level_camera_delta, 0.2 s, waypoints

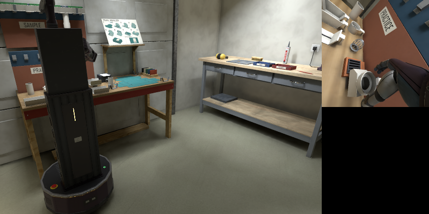R -821 440 2041, 2 97 23, -100 1 7, 72, tips 12 -3 105, 20 82 105, 6 82 105, -9 34 52, -19 33 47. Base. Camera 1301, 0 36 93, 100 -1 0

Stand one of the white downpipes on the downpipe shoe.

R538483496498507505499t500499500i500500500m500500500r500500501l501500501 B500500500
